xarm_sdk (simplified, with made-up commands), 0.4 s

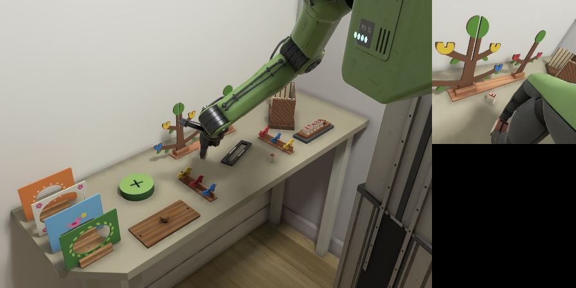R 173 -542 89, 13 -17 -98, -60 -80 6, 7, tips 17 31 124, 16 61 126, 6 45 62, -10 43 56. Base. Camera 604 466 818, -36 -76 -54, -91 41 2
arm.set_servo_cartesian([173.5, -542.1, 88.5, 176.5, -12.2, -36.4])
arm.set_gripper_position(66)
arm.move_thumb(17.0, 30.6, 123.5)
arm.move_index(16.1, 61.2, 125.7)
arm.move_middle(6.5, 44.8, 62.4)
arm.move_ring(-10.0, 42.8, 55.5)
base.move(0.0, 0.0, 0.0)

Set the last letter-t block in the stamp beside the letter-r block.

arm.set_servo_cartesian([73.7, -573.9, 100.9, 172.0, -4.8, -23.8])
arm.set_gripper_position(0)
arm.move_thumb(18.0, 42.6, 119.8)
arm.move_index(18.1, 46.4, 120.7)
arm.move_middle(6.5, 44.9, 62.4)
arm.move_ring(-9.9, 42.8, 55.4)
